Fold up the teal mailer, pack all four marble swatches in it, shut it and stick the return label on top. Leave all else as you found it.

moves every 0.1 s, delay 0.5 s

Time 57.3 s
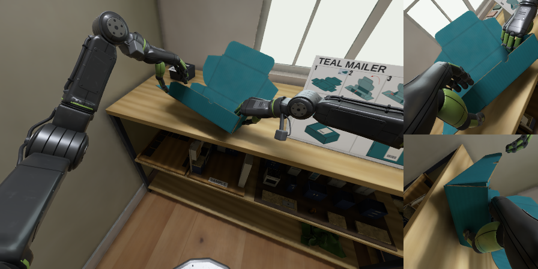C543 R540598370493590544411475537002t518545621i520563626m503561626r488560620l472558609e614548286 L476563378517598510416520449056t515488624i521418625m504417626r487417622l472415609e420563309

R509510505514488498500 L514525495502508497500
R504509503510491499500 L514526496502508496500
R500506500 L514526496501508496500t499500500
R498504498 L509517497501506497500t499500500
L503506498
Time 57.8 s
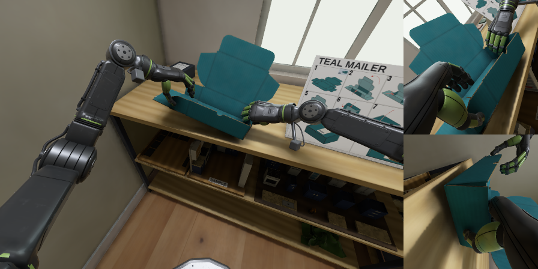C543 R546601374486577562404475509002t518545621i520563626m503561626r488560620l472558609e617558282 L482576376526596509411528464056t515488624i521418625m504417626r487417622l472415609e421573307

L500501499
hold
hold
Rt497525485
R499502499500498500500 L502498500
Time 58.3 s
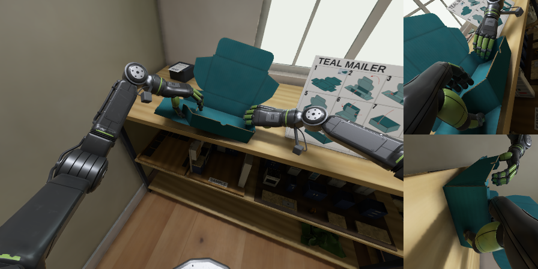C543 R548604376481570569403476498002t517545621i520563626m504561626r488560620l472559609e617565280 L489587375533594508409534477057t515489624i521418625m504417626r487417622l472415609e425580305

R501499501499496499500 L510497500t500498500
R502497502499495497500 L518497501500501500500
R501496501499494495500 L521499501
R500496500499493494500 L519501501500501500500t499498500
R499497500500492493500 L517504501
R499498500500493494500 L516508501501501499500
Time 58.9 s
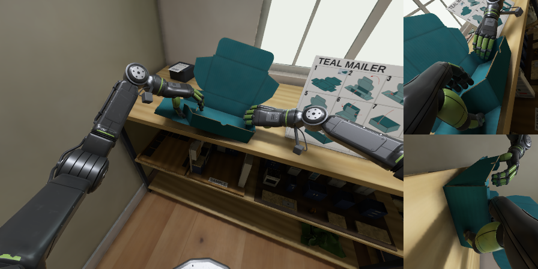C543 R549604376480570569403476496002t517545621i520563626m504561626r488560620l472559609e617566280 L490587375533594508409534477057t515490624i521418625m504417626r487417622l472415609e426580305

R499501499500495496500 L516511501t500498500
R499503499 L512510502500501500500t500498500
R500502499500499499500t496525486i501482494 L506505501t501499500
Lt501501500
L499499499
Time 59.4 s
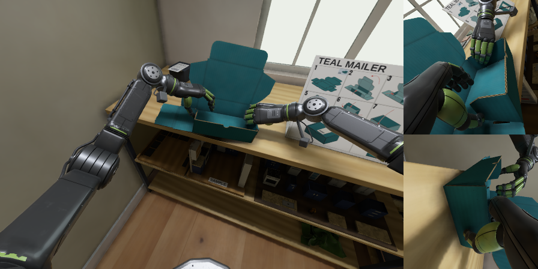C543 R549604377479573565402486484002t517545621i520563626m504561626r488560620l473558609e614564284 L501589376533594507408534479056t514489624i521418625m504417626r487417622l472415609e434579307

hold
hold
hold
L498499498
hold
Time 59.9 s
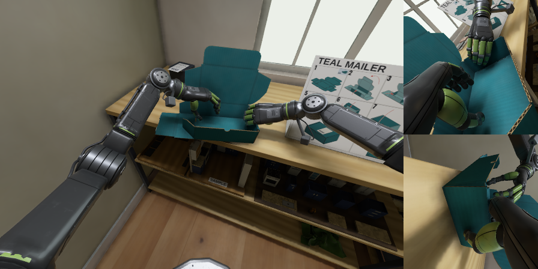C543 R549604377479573565402488481002t517545621i521563626m503561626r488561620l472559609e613564285 L505592377533594507408534480055t515488624i521418625m504417626r487417622l472415609e437579307

hold
hold
Rt495522488i499484494 L504511498501499500500
Rt494518491i499487496m501493497r500499500 L508523497501498499500
Rt493515493i500488497m501494498 L507524498500498499500
R499503499t493513494i500489497m501495498 L504518500
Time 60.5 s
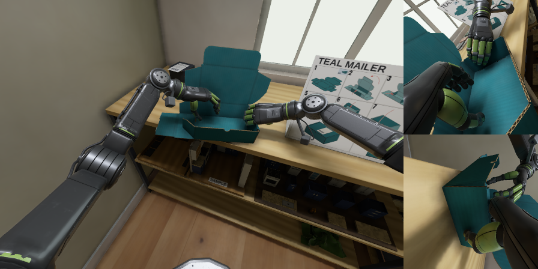C543 R549604377479573565402488481002t517545621i521563626m503561626r488561620l472559609e613564285 L505592377533594507408534480056t515488624i521418625m504417626r487417622l472415609e437579307

R499506499502500500500t493512494i500491497m501496498r500499500 L502515500
R498509499504500500500t494511495i500493498 L502514500
R498512499506500500500i500494498 L501509500t499500500
R497515499506500500500t496508497i500496499m500498499l502497499
R497516499504499500500t499503499i500499500m500499500r500499500l501499500
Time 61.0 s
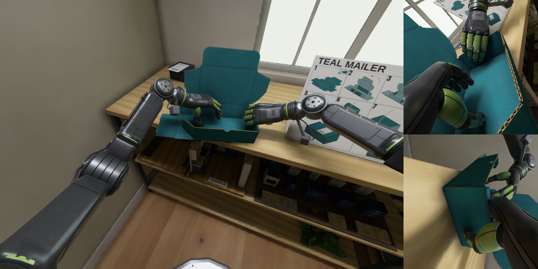C543 R549604377479573565402489481003t516544622i521562626m504561626r488561621l472560610e613564285 L508600376534594508409535478056t516488624i521418625m504417626r487417622l472415609e438585305

Rt500499500i500501500m500501500r500501500l500501500
Rt500498500i500503500m500503500r500504500l500503500
Rt501496500i500505500m500506500r500506500l500505500
Rt501488501i500509499m500508499r500507500l501508499
R499514500t501485501i500508499r500504500l501508499 Lt499501501
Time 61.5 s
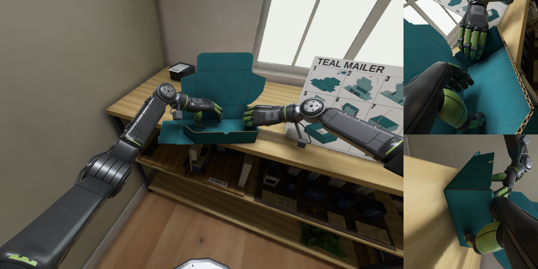C543 R549604378480570569402489483005t514542622i521561626m505561626r488562621l471562610e614566286 L508603377533594509409534478056t515488624i521418625m504417626r487417622l472415609e439585306

Rt501488502i500507500m500503500l501505499
Rt500495501i500504500
Ri499501500 Lt498502500
Rm499499500
Ri500498500
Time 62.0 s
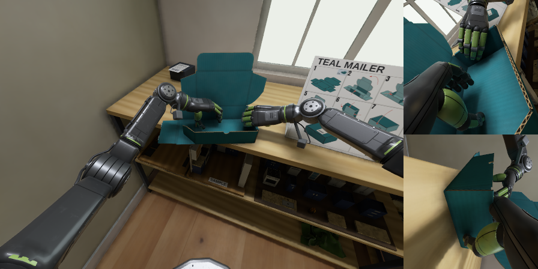C543 R548605378479570568402488482017t514535623i521567626m505567626r488568621l471567610e614566286 L508603377533594508409534478055t516488624i521418625m504417626r487417622l472415609e439585306

Ri500498500
R498511499i500498500e502501497
R498509499i500498500
R498511500
R498514500
R498517499
R498519499
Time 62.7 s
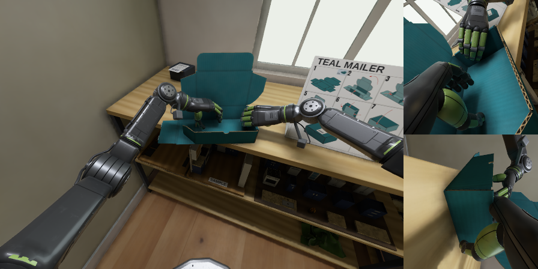C543 R548605378478570568402488481032t515524624i521572625m504569626r488569621l472572609e613566286 L508603377533594509409534478056t515488624i521418625m504417626r487417622l472415609e439585306

R498519500
R498519500
hold
hold
R498505498500501496500t500488500i500512500m500513499r500513500l500512500 L500499502
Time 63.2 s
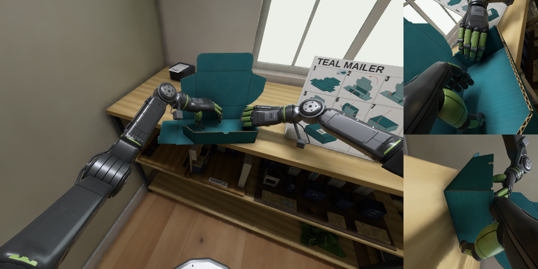C543 R548605378478570568403488481031t515524624i521570625m504569626r488569621l472572609e613566286 L508603377532594509409534478056t515489624i521418625m504417626r487417622l472415609e439585306

R497492496495503495500t500487500i500513500 L498490501500499499500
R496480492493504497500i500509500m500510500r500511500 L488486497499496499500
R497470486492504497500i500503500r500504500l500503500 L475487490497492499500t501499500
R498468481491503497500e503477500 L469489486496490499500
R497469483490503498500e501479501 L469490488496490500500
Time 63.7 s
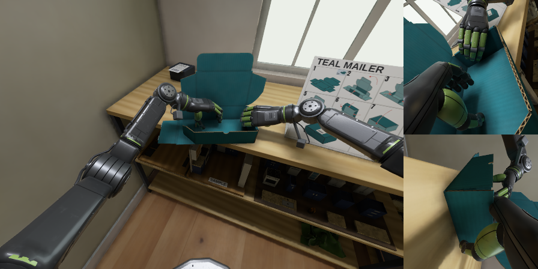C543 R548605377479573565402488482036t515522624i521573625m504572625r487572621l472575609e613565287 L508603377532594508408533478056t514489624i521418625m504417626r487417622l472415609e439585306

R494475488488503498500e496482507 L470492490496490500500e473505492
R488480494488503498500 L471493491496490500500
R479485501488503498500 L470493490495490500500
R473489506488503497500 L470491490496490500500
R471494508488503497500 L470493491496490501500
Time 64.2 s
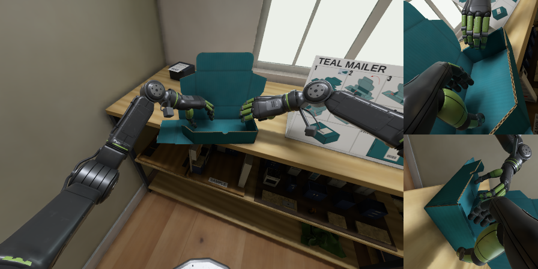C543 R547593370487584552401491489056t515511624i521582625m503582625r487583621l472585609e614554286 L497598373532595508413532463056t515489625i521418625m504417626r487417622l472415609e428589302

R474499508488503498500 L471493492496490501500
R480510507488503498500 L471493495495490500500
R487519506488503498500 L472494498495490500500
R491526505488503498500 L472495502496490500500
R494529505489503498500e477508514 L472496504496490501500e493497498
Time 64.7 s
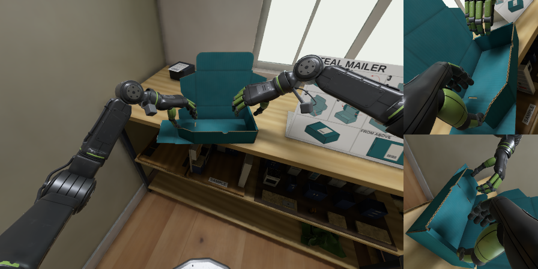C543 R538586370493594534400494496056t515511624i521582625m503582625r487583621l472585609e607548293 L483594368530595507421529446056t515489625i521418625m504417626r487417622l472415609e417591297

R494530505489503498500e476509514 L475497507496490501500e492493499
R495528505489503498500e475511513 L479496510496490500500e494491502
R497522502493502498500 L485497515496490500500
R499516500 L492498519496490501500
R500512499 L500498523496490501500
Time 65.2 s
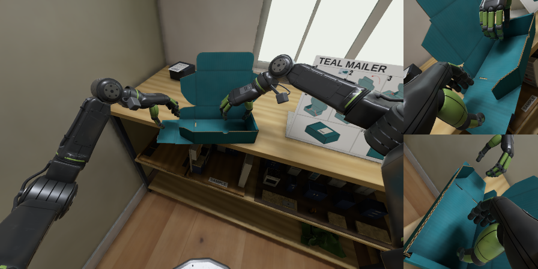C543 R530595373498599512400497503056t515511624i521582625m503582625r487583621l472585609e594549304 L467591368528596504432523430056t515489625i521418625m504417626r487417622l472415609e408590293

R501512499 L505499526496490500500
R502514499 L506501529496490500500
R502516499m501501500 L506501528496491501500
Rt501501501m501502501 L504500518498494501500
Rt500502501
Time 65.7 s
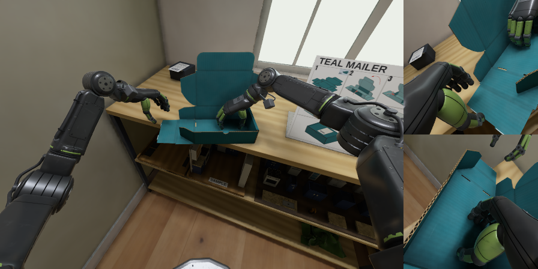C543 R528607374500600499400500507056t515511624i521582625m504581625r487583621l472585609e585554309 L459591378527596501448516416056t515489625i521418625m504417626r487417622l472415609e408585296

Ri500502501
Rm500503501 L500500500
Rt500503501 L502502501
L507512506497503501500
Rm500503500 L514522509495506502500
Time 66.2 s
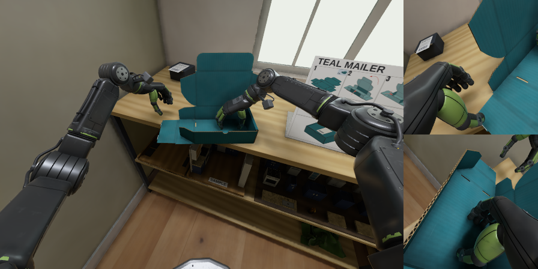C543 R528607375500600500400500507056t515510624i521581625m504581625r487583621l472585609e584554310 L461591389526597499459510409056t515489625i521418625m504417626r487417622l472415609e416579303

Rt500503500i500503500 L523522506496505502500
L529517499
Rm499502500 L522508484500503502500
L513499472500505504500
Rm499500501 L514495470500503506500
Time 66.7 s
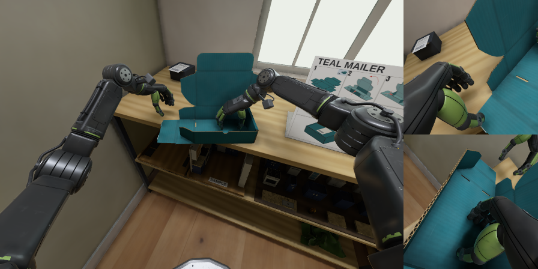C543 R528607375501600500400501507056t515511625i521581626m504582625r487583621l472585609e584554311 L464596391525597495455507411056t515489625i521418625m504417626r487417622l472415609e420578305

L523495473501500508500
L531496480504495510500
Rt499504500 L535498487506490509500
Ri499504500m500500501 L534501495506486506500
L531503500507485503500i501498500
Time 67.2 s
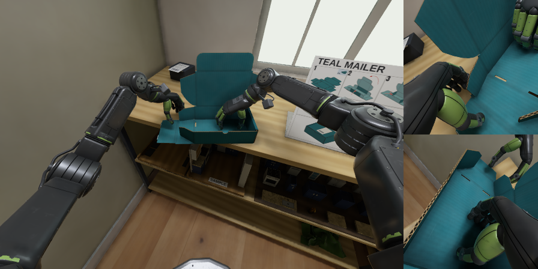C543 R528607375501600500400501507057t515511625i521582625m504584625r487583621l472585609e584554311 L475599381518598493450503413056t515489625i520418625m504417626r487417622l472415609e421583304

L527505503508484501500
Rt499504500 L523505506510484500500
L521505510511485500500
Rt499505500i500502500m501499501 L518506512510486500500i500501500m500499500
L511504509506492500500
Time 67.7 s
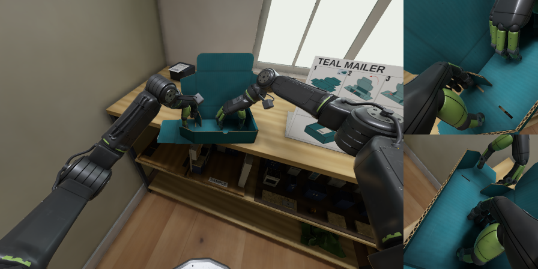C543 R528607375500600500400500507057t515510624i521583625m504583625r487583621l472585609e584554311 L490599375505600505467507406056t515489625i521419625m504417626r487417622l472415609e429586304

Ri501501500 L502500502m500496500
L490489491498502501500e487496501
Ri501499500 L480477480497505501500m500496500
Rt499505500m500498500 L480465479497506501500
L483461482496507501500m501500500
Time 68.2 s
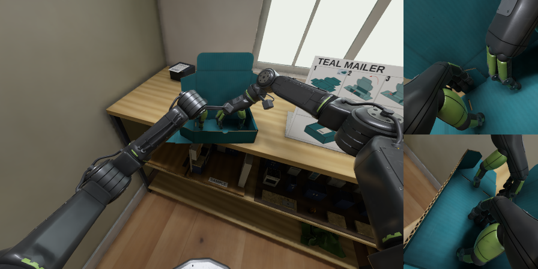C543 R528607376500600501400500507058t515511624i520584625m504583625r487583621l472585609e584554311 L500601380502597523492523403054t515489625i521418625m504421625r487417622l472415609e439589304

Ri500498501m500498501 L481472476496507501500m500501500e472483503
Rt499506500 L476489465497506501500e462494494
L473498460497506501500e464503488
Ri501498500 L473499459496506500500m500501500
Ri501497500 L475500458496506500500
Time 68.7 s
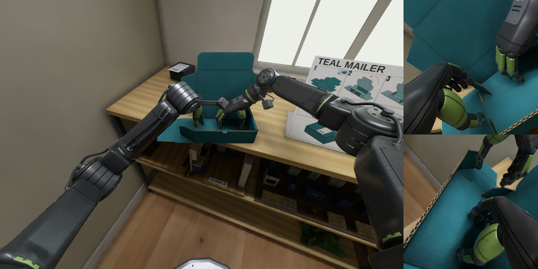C543 R528607376501600500400501507058t515510624i521584625m504583625r487583621l472585609e584554310 L493588371503598519484520403056t515489625i521418625m504416625r487417622l472415609e431585305

Rt499507501 L479504458496506501500
L484510461496506501500
L488518467497505501500
Rt499508500 L493531485498503501500
Rt500505500i500498500m500499500 L498539504
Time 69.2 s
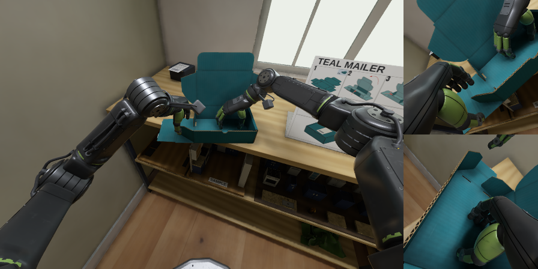C543 R528607376500600500400500507058t515510624i521583626m504582625r487583621l472585609e584554310 L480585350504599514474515405056t515489624i521418625m504418625r487417622l472415609e413586299

Rt500508499i500496499m500498499 L499527520499498500500
Rt501513498i500494499m500497499 L500509529500496500500
Ri500493500 L506499533500496500500
Rt501511499i500493500 L513498531500495500500
Rt501508500i500495500m500500501 L520499526499494500500
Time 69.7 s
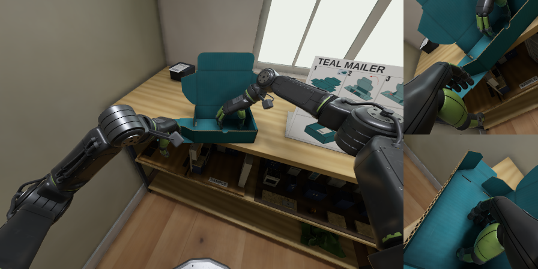C543 R528607376501600500400501507057t515510625i521583626m504582626r487583621l472585609e584554311 L474595338504599511467511406056t515489625i521418625m504418625r487417622l472415609e405592291

Rt500504500i500496500m500501500 L525499521498494501500
Rt500502500i500497500m500502500 L530500514497494501500
Rt500501500 L534501507498495501500i500499500
Rt500500501 L534502497498496500500e526493512
Ri500498501 L531502489498496500500i500499500e516488511
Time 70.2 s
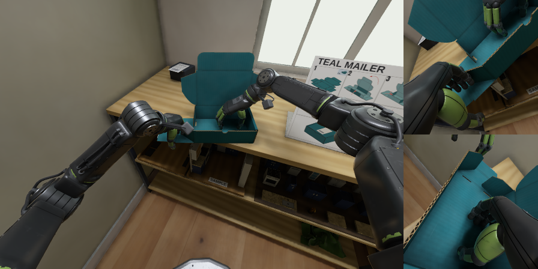C543 R528607376500600500400500507052t515514623i521583625m504579625r487583621l472585609e584554310 L477599352503599510474510404056t515489625i521418625m504418625r487417622l472415609e410593293

Rt500499501 L525503481498496500500e510489508
Rm500501501 L520503477499497500500e510496504
Ri500499500 L512502484
L502499496500501500500
L491493509503507498500i501504500
